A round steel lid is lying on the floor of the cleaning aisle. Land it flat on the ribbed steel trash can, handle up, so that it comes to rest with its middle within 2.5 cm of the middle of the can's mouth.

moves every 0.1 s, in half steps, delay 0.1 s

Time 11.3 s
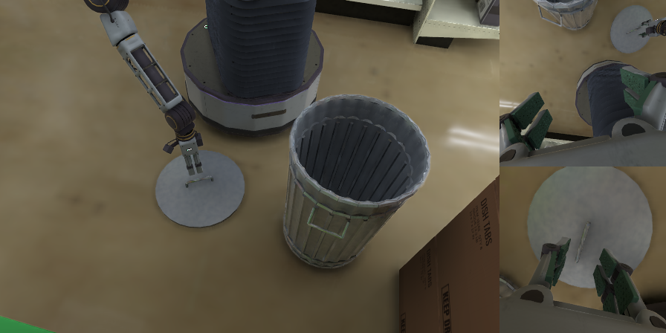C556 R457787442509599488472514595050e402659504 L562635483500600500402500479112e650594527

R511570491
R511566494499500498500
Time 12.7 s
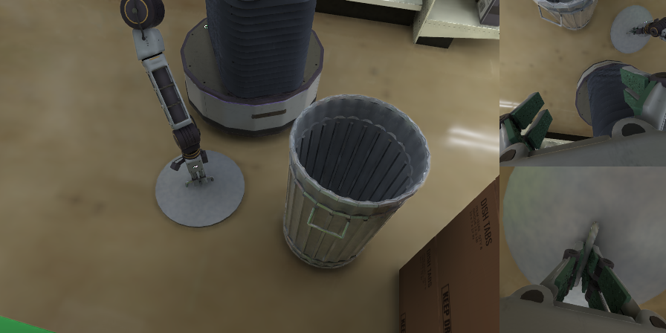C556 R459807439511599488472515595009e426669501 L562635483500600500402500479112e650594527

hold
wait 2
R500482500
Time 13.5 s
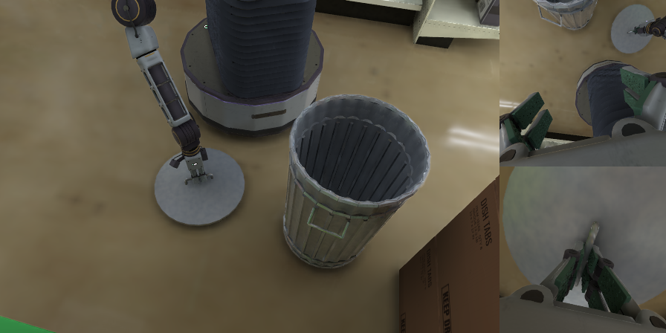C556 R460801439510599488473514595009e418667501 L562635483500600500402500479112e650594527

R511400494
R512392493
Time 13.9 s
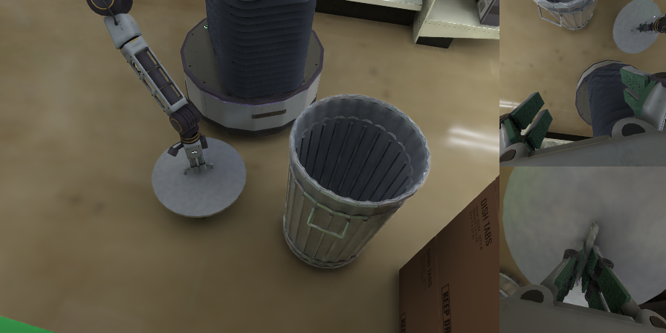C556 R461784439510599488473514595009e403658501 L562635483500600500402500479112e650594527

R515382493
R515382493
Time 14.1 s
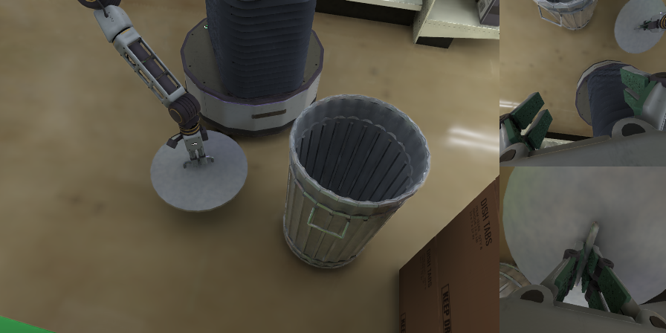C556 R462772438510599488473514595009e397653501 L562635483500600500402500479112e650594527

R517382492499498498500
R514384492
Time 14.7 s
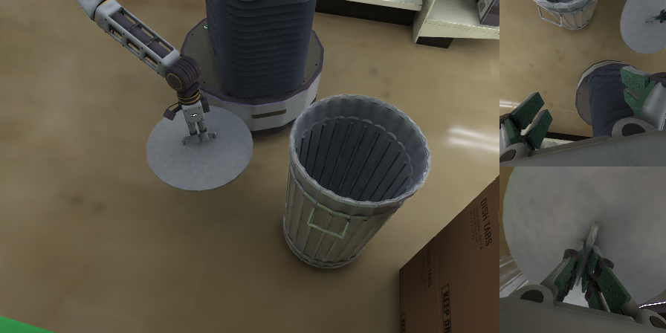C556 R466734437510599488472514595009e385639500 L562635483500600500402500479112e650594527

R515382493
R515382493
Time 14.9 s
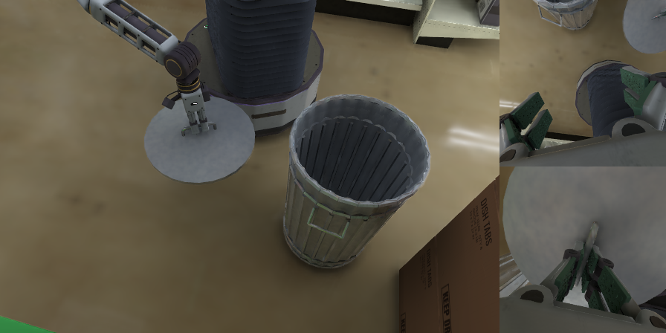C556 R468721436510599488472514595009e383635499 L562635483500600500402500479112e650594527

R517380492
R520382493
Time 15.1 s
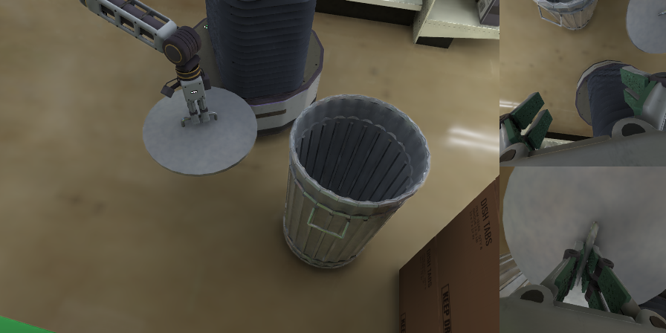C556 R469710436510599488472514595009e382631498 L562635483500600500402500479112e650594527

R523382490
R529382488
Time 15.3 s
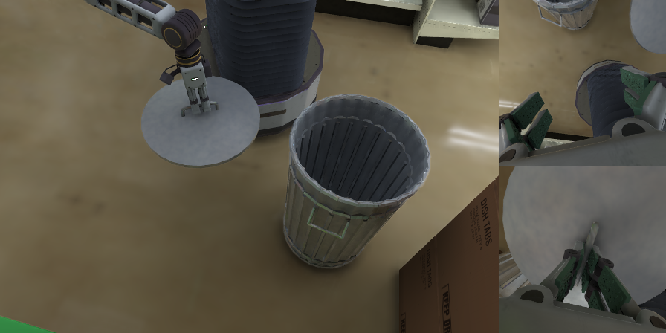C556 R471698435510599488472514595009e381628497 L562635483501600500402500479112e650594527

R537386486
R547392482
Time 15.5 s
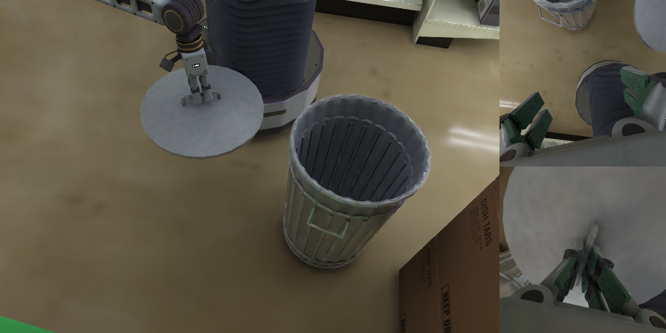C556 R474686434510599489472514595009e382627494 L562635483501600500402500479112e650594527

R557398479
R568408473
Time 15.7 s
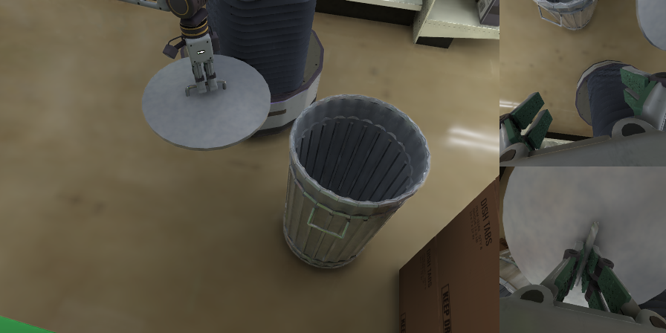C556 R478675432510599489472514595009e386626489 L562635483501600500402500479112e650594527

R578420470499500498500
R588436467
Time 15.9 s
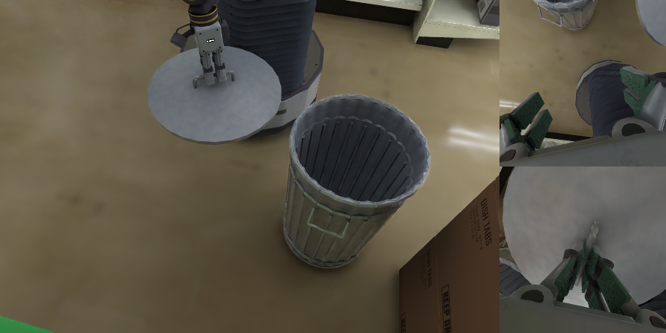C556 R483668430510599489472514595009e392627483 L562635483501600500402500479112e650594527

R596450464
R599468462
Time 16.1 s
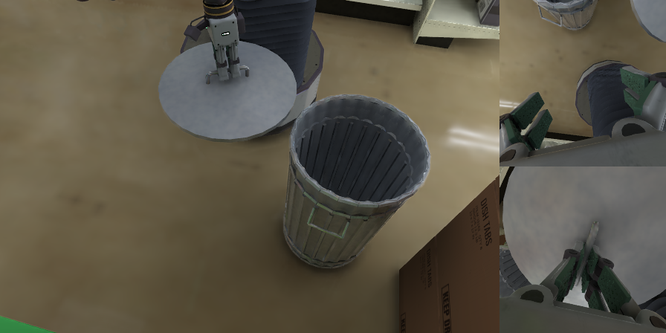C556 R495659425510599489472514595009e402628476 L562635483501600500402500479112e650594527

R602480462
R602490462
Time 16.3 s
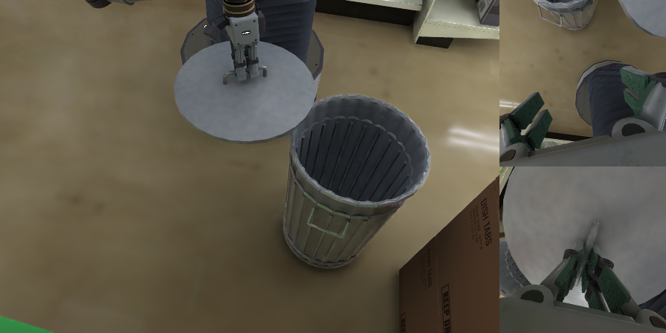C556 R505656420510599489472514595009e413628469 L562635483501600500402500479112e650594527

R602492462
R602492462500500497500
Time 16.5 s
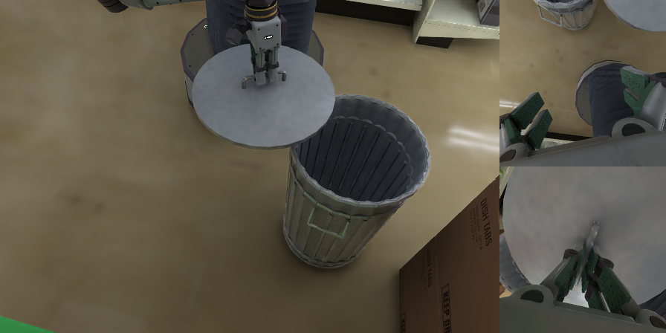C556 R517655416509599489472514595009e424627464 L562635483501600500402500479112e650594527

R604492461e608488480
R604492461
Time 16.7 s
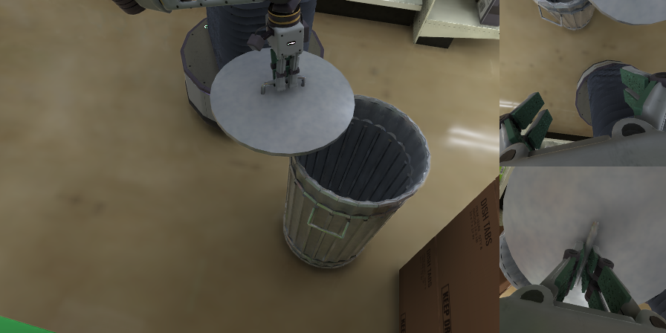C556 R528655412510599489472513595009e435625461 L562635483501600500402500479112e650594527

R602494462
R593496464
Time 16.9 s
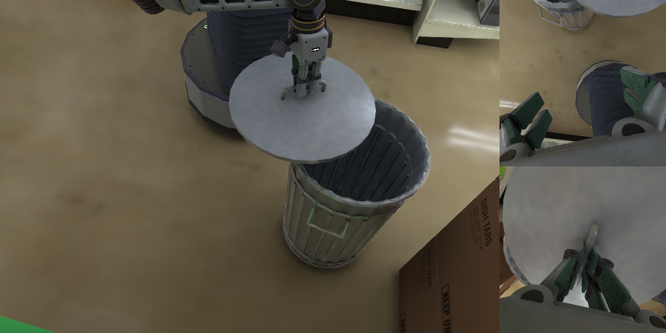C556 R539655407510599489472513595009e447624459 L562635483500600500402500479112e650594527

R586498467
R577502469
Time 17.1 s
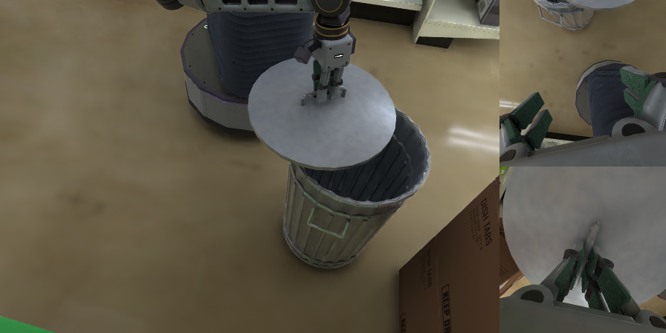C556 R550655403510599489472513595009e459620459 L562635483500600500402500479112e650594527

R568506473
R559510478
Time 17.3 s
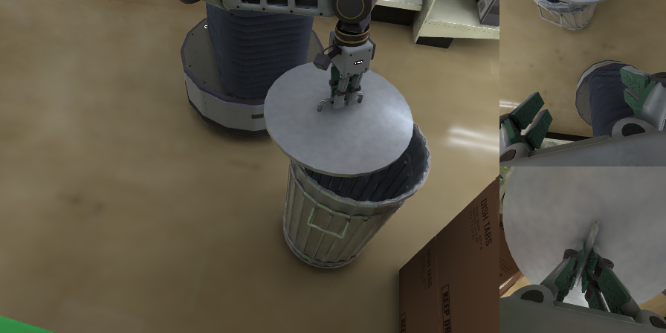C556 R559656399510599489472513595009e469616460 L562635483500600500402500479112e650594527

R551518481
R541526484
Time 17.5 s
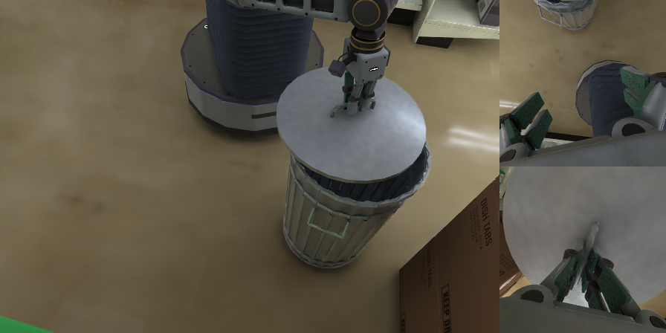C556 R566658397510599489472513595009e478613462 L562635483500600500402500479112e650594527

R524528489
R511524494
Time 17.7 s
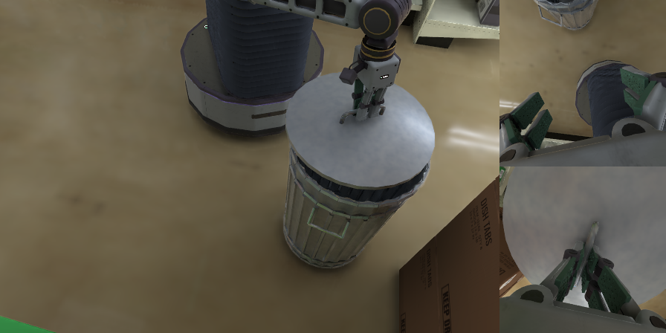C556 R570660395510599489472514595009e486611464 L562635483500600500402500479112e650594527

R500514497
hold
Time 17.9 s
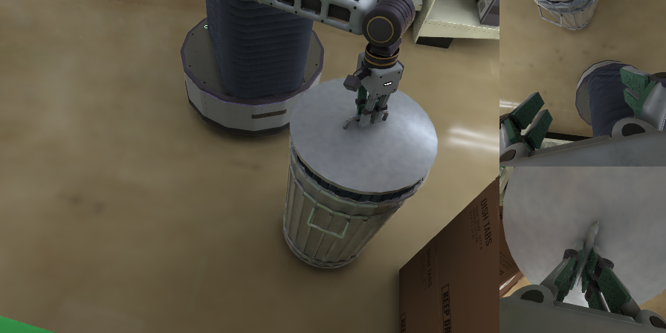C556 R573664394510599488472514595009e489611466 L562635483500600500402500479112e650594527

hold
hold
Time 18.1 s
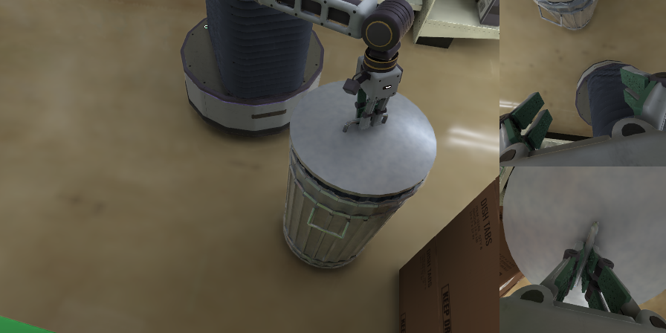C556 R573666394510599488472514595009e490611466 L562635483500600500402500479112e650594527

hold
R495492504
R494490505
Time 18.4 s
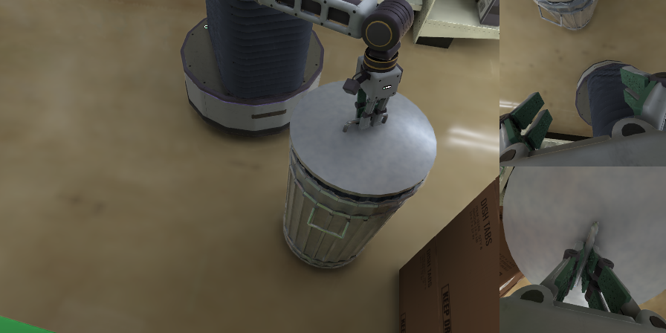C556 R573666394510599488472514595009e489611466 L562635483500600500402500479112e650594527

hold
R495492504
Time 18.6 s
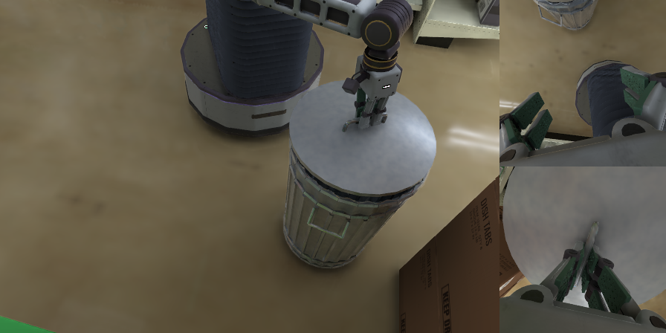C556 R572666394510599488472515595009e489611466 L562635483500600500402500479112e650594527

hold
hold
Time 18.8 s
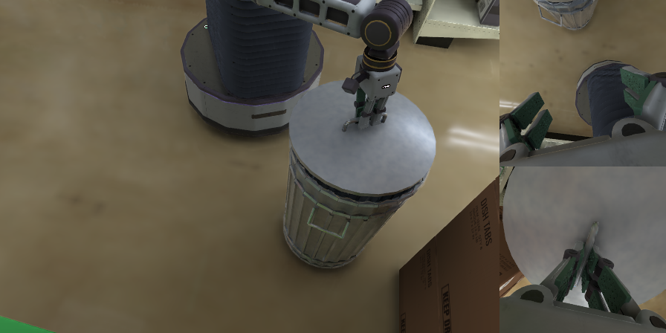C556 R572666394510599488472514595009e488611466 L562635483500600500402500479112e650594527

R497504502
R498518501
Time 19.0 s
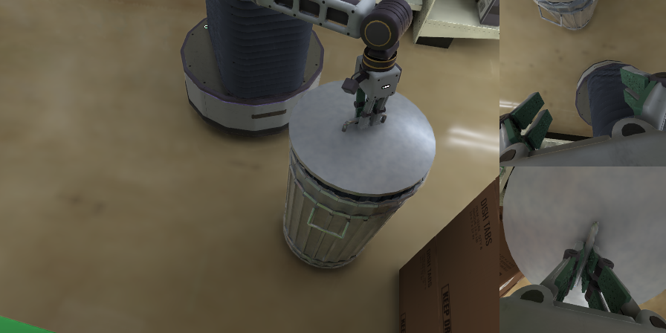C556 R572666394510599488472514595009e488611466 L562635483500600500402500479112e650594527

R498524501
R497520502
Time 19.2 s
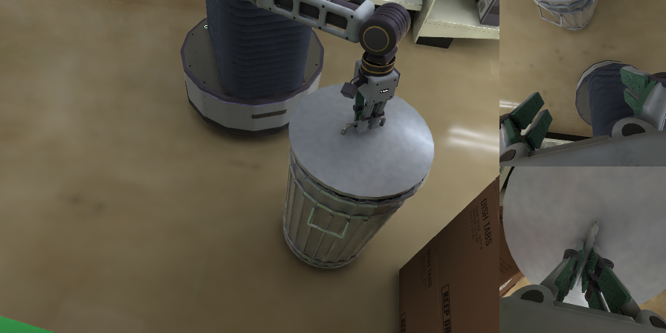C556 R572670394510599488472514595009e489612466 L562635483500600500402500479112e650594527

R498514504
R498508504
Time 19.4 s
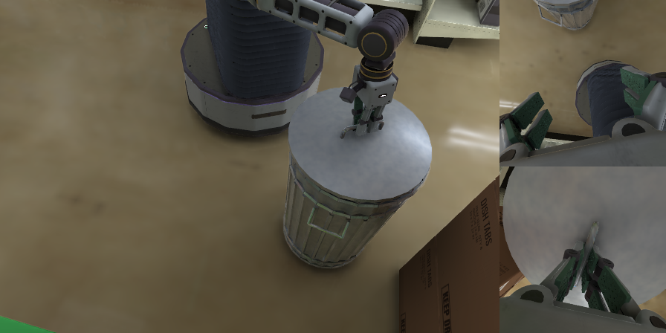C556 R572672394510599488472514595009e490613467 L562635483500600500402500479112e650594527

hold
R497494502
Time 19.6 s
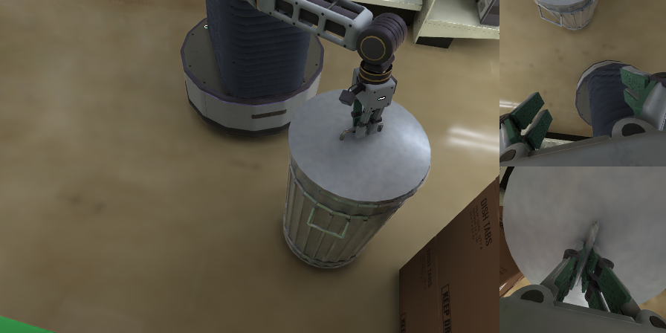C556 R572674394510599488472515595009e490614467 L562635483500600500402500479112e650594527

R497492502502500499500
hold
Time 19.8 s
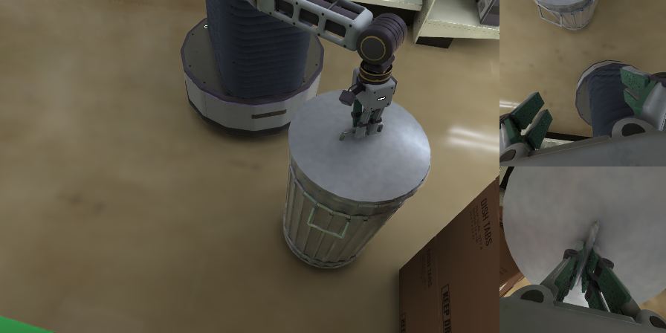C556 R572674393510599488472515595009e490614467 L562635483500600500402500479112e650594527

hold
R497498502
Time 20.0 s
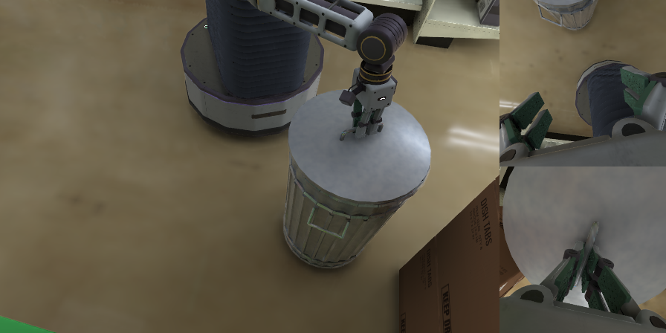C556 R573674393510599488472515595009e490614467 L562635483500600500402500479112e650594527

R497502502
hold
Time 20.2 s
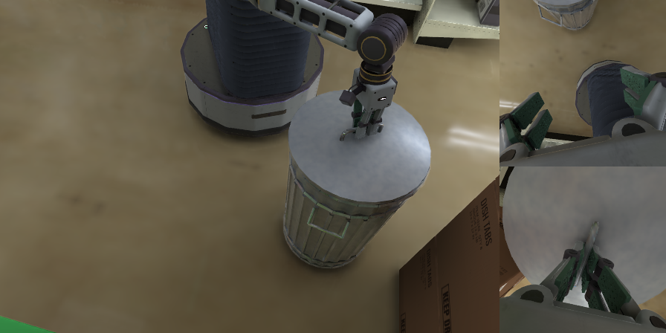C556 R573674393510599488472515595009e491614468 L562635483500600500402500479112e650594527

hold
R496496505
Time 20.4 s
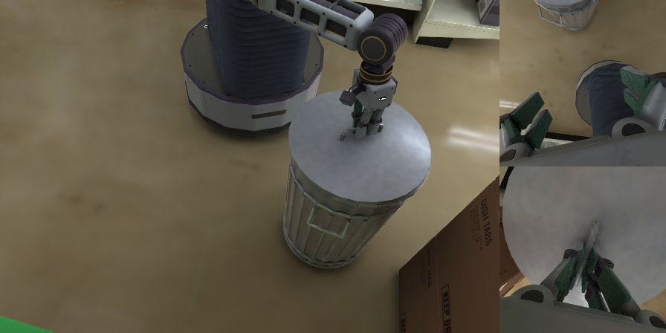C556 R573674393510599488472515595009e491613468 L562635483500600500402500479112e650594527

R495496504502500499525
R495494504
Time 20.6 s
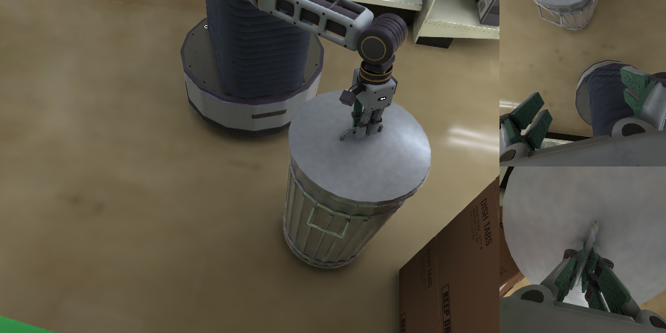C556 R573674393510599488472515595009e491613468 L562635483500600500402500479112e650594527

hold
R497496502
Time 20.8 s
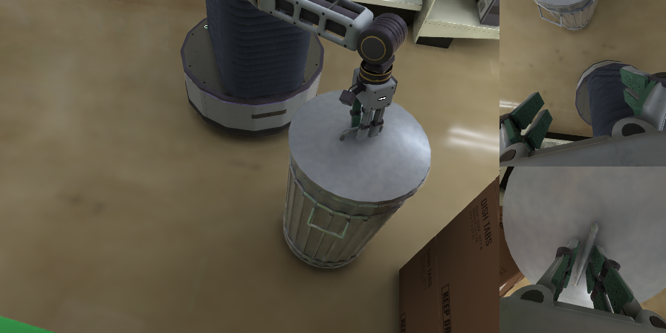C556 R573674394510599488472514595032e491613467 L562635483500600500402500479112e650594527

R497492502500500500505
R495470506
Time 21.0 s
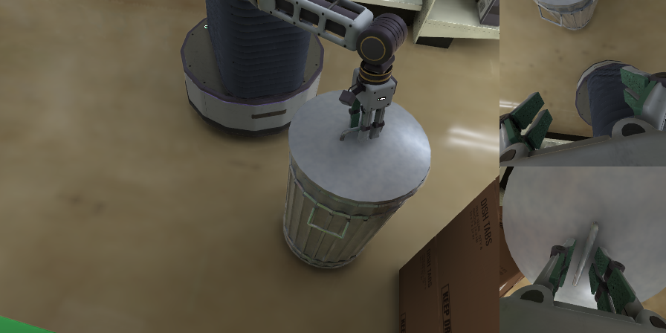C556 R573674393510599488473514595036e491613468 L562635483500600500402500479112e650594527

R492444509499500498540
R489416511500500497540
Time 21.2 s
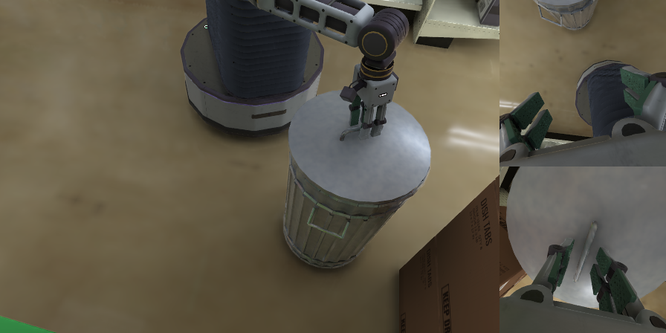C556 R572670394510599488472515595041e490613467 L562635483500600500402500479112e650594527

R485400514502500499540e482478486
R487406513501500502540
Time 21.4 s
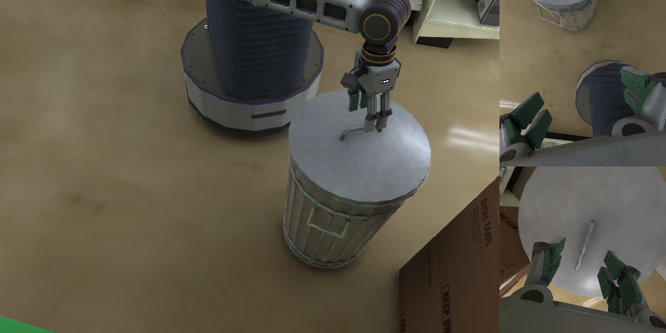C556 R571660395511599488473515595074e485612464 L562635483500600500402500479112e650594527

R490426510501500502528
R493456508
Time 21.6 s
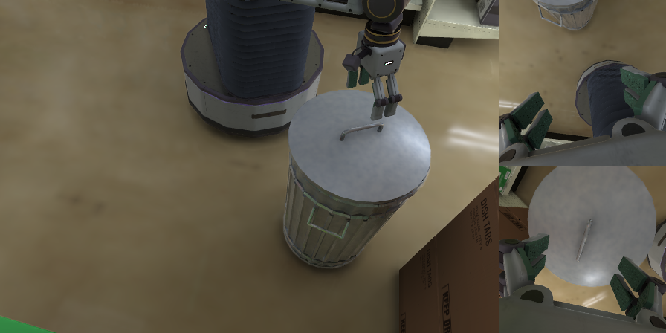C556 R570651396511599488472515595110e483609463 L562635483500600500402500479112e650594527

hold
hold
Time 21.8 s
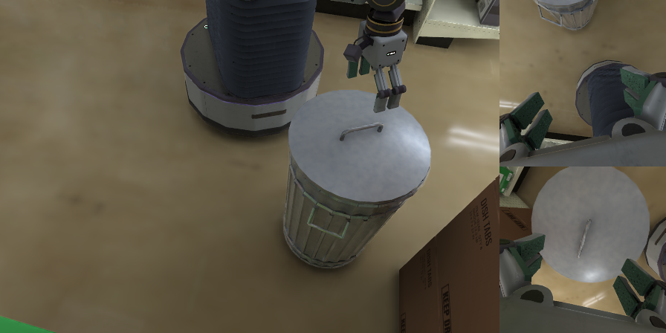C556 R570648397510599488473514595112e483607462 L562635483500600500402500479112e650594527

hold
hold
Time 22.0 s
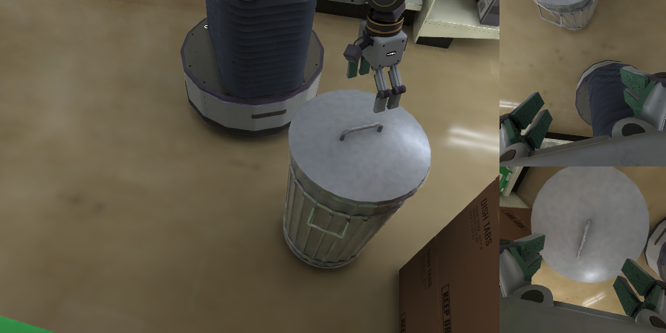C556 R570648397510599488473514595112e483607462 L562635483500600500402500479112e650594527

hold
hold
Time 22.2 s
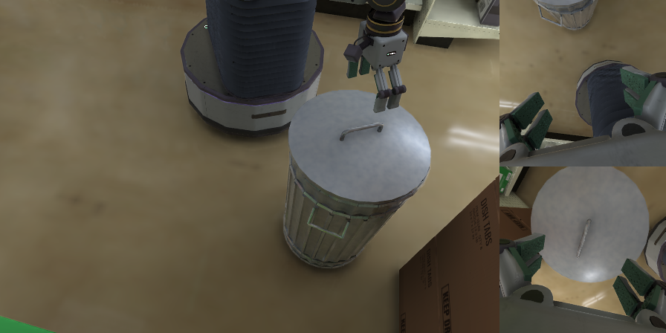C556 R570648397510599489473514595112e483607463 L562635483500600500402500479112e650594527

hold
hold
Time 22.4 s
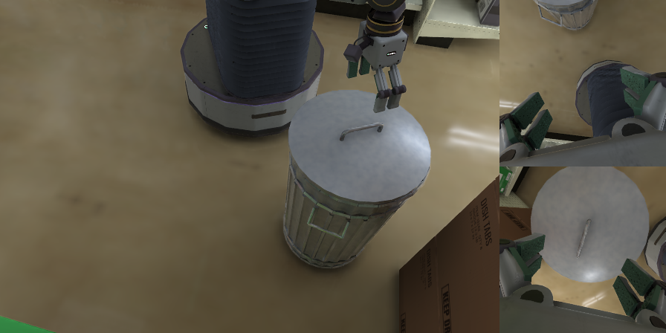C556 R570648397510599489473514595112e483607463 L562635483500600500402500479112e650594527

hold
hold
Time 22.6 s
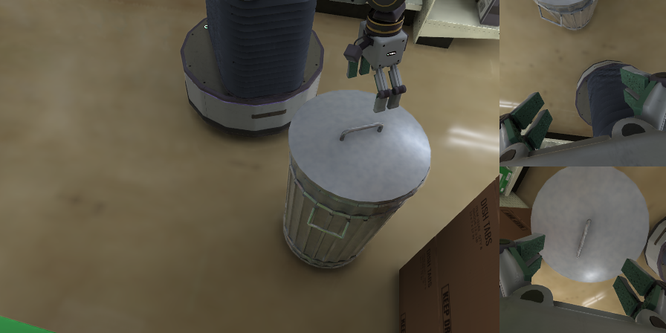C556 R570648397510599489473514595112e483607463 L562635483500600500402500479112e650594527

done
